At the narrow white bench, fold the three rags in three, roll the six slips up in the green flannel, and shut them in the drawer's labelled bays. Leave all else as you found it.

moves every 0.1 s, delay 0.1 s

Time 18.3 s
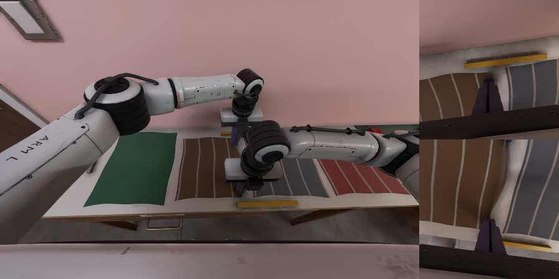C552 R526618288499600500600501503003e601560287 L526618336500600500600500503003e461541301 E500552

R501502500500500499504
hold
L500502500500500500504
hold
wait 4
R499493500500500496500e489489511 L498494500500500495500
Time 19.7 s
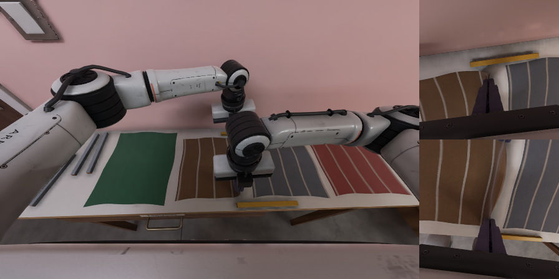C552 R522610288516599500599484503003e584547299 L522610336516599501599484503003e441538304 E500552

R481492499500500490500e456477513 L480492500500500490500
R479495500500500491500e455478509 L480496499500500491500
R479499500501500491500e457478506 L479499499500500491500
R479503499501500491500e455481503 L479503499500501490500
R480506499500500491500e457487499 L480507499500501490500
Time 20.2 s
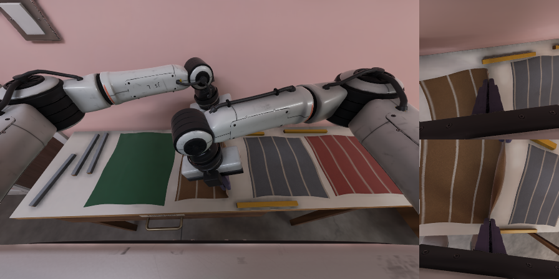C552 R511607288534594501594466503003e558535304 L511607336533594502594466503003e419543301 E500552

R482509499500500491500e459488496 L482510500500500490500
R484513500501500491500e458490493 L485513500500500491500
R487514500501500492500e463496492 L488514499500500491500
R493509500500500496500e480499495 L493509500
R498503500500500499500 L498503500500500498500
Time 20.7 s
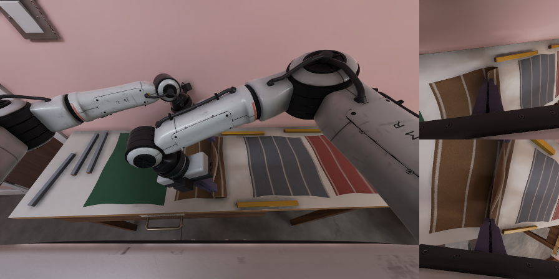C552 R503613287550587501587450502003e539531301 L503613335550587502587450503003e406550294 E500552

L500501500
hold
hold
hold
R500500499500500500527 L500500500500500500527
hold
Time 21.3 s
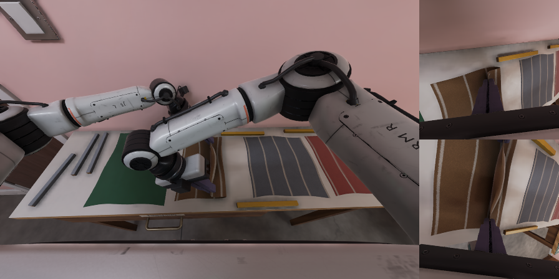C552 R503613287550587501587450502003e539531301 L502613336550586502586450503003e405550294 E500552

hold
hold
hold
hold
hold
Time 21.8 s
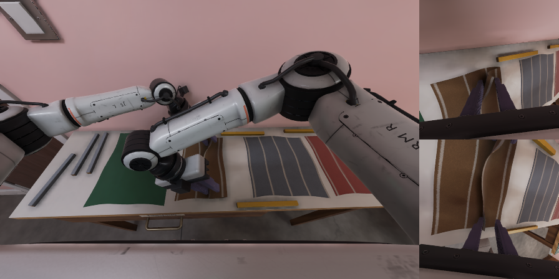C552 R503613287550587501587450502030e539531301 L502613336550586502586450502030e405550294 E500552

hold
hold
R485498500500500508510 L485497500500500508510
R470495500499500515500 L470495499499500515500
R471495500499500515500 L471495499499500516500
R477498500500500514500 L477498499500500514500
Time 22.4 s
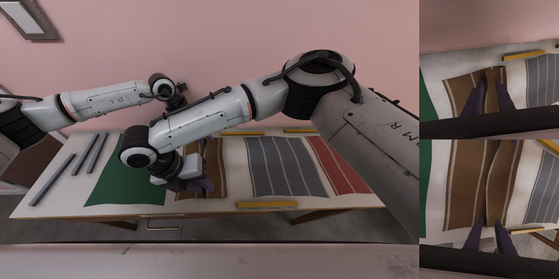C552 R494612287537593501593463503032e541530301 L494612335538593501593462503030e406545295 E500552

R480499499500500513500 L480499500500500513500
R481500499500500512500 L481499500499500513500
R481503499499500512500 L481503499499500513500
R481506500499500513500 L481507499500500513500
R481508500500500513500 L481508499500500513500
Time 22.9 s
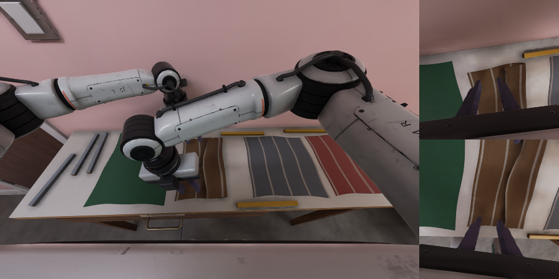C552 R483612287514599500599486503040e547533303 L483612335514599500599486503040e410539297 E500552

R482508499500500512500e509505502 L483507500500500511500
R489504500500500507500e506502501 L489504500499500507500
hold
hold
hold
